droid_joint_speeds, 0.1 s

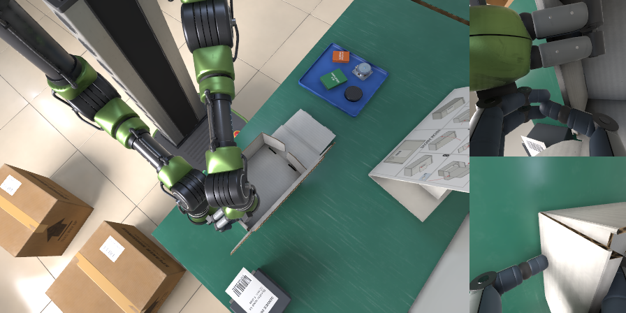R joints 2 -5 92 -16 -79 -84, 457 -208 14, 17 40 -90, 2 91 41, 5, tips 0 -8 127, 12 15 130, -12 14 132. L joints -44 36 45 -14 -77 -67, 509 -242 82, -8 -49 -87, 44 76 -47, 0, tips 0 0 124, 12 -6 130, -12 -6 130. Torso joints 688. Base. Camera 627 -229 846, -29 18 -94, 76 64 -11

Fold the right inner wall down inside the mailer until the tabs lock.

[0.02, 0.01, -0.01, 0.00, 0.00, -0.02, 0.93, 0.000, -0.010, -0.003, 0.000, 0.000, 0.000, 0.000, 0.000, 0.000, 0.00, 0.01, -0.02, 0.00, 0.01, 0.00, 1.00, 0.000, 0.000, 0.000, 0.000, 0.000, 0.000, 0.000, 0.000, 0.000, 0.000, 0.000, 0.000, 0.00]
